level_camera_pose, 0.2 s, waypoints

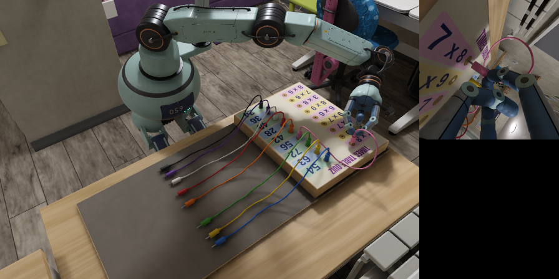R 374 689 662, -41 38 -83, -17 -93 -33, 12, tips 0 29 103, 6 2 144, -7 1 143. Base. Camera 780, -5 72 69, 100 7 0
R593672416459538417483407467012t500500500i500500500m500500500 B500500500

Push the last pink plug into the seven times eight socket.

R594674416460539417482408466009t500499499i491498495m511496493 B500499500
